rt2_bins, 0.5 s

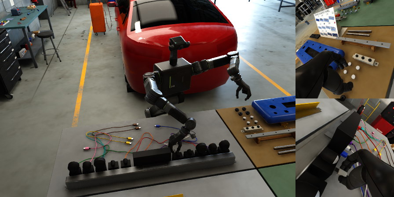R 569 -287 55, 12 -6 -99, -23 -97 4, 12, tips 15 31 124, 23 58 125, 7 58 126, -10 43 56, -22 42 51. L 439 366 219, 8 -10 -99, -77 -63 0, 44, tips 15 -17 125, 23 -76 126, 7 -76 125, -10 -40 66, -21 -39 59. Base. Camera 1498 -851 1191, -77 32 -55, 40 92 -3

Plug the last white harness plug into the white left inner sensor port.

0 136 126 128 128 128 128 255 128 128 128 128 128 128 128 128 128 128 128 128 128 128 128 127 128 128 128 128 128 137 128 128 128 128 128 128 128 128 128 128 128 128 128 128 128 128 128 128
